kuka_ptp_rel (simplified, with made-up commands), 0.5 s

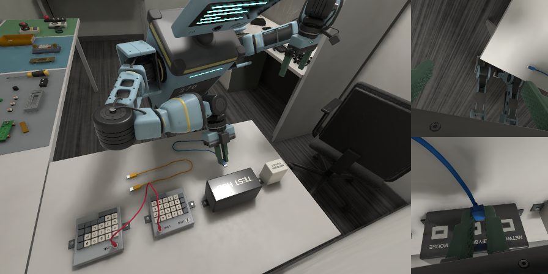R joints 129 37 -97 129 -120 90 98, 496 -134 66, 52 -6 -85, 9 100 -2, 14. L joints 157 45 -83 104 122 -111 67, 429 216 312, 0 0 -100, 0 -100 0, 110. Torso joints 297. Base. Camera 776 -466 628, -53 44 -73, 58 81 8

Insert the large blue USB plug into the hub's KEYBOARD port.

R: PTP_REL {A1 -1.86, A2 -0.44, A3 -1.05, A4 -2.70, A5 -4.47, A6 2.27, A7 6.32}
R: GRIP(0.3)
